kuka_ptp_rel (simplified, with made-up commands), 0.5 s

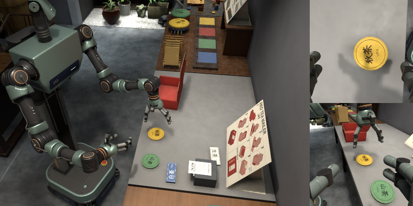R joints 28 16 78 88 -96 8, 565 -132 1028, 4 95 -31, 99 0 12, 69, tips 0 -44 146, 12 42 147, -12 42 146. L joints 32 -8 83 0 -103 18, 612 150 925, 20 -13 -97, -95 -27 -16, 126, tips 0 72 146, 12 -71 147, -12 -72 147. Torso joints 750. Base. Camera 1135 -831 2054, -36 65 -67, 88 47 -1

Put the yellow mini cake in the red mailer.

R: PTP_REL {A1 -0.06, A2 0.01, A3 0.12, A4 0.02, A5 0.01, A6 0.05}
L: PTP_REL {A1 5.38, A2 -2.06, A3 -18.29, A4 -7.08, A5 2.52, A6 -3.16}
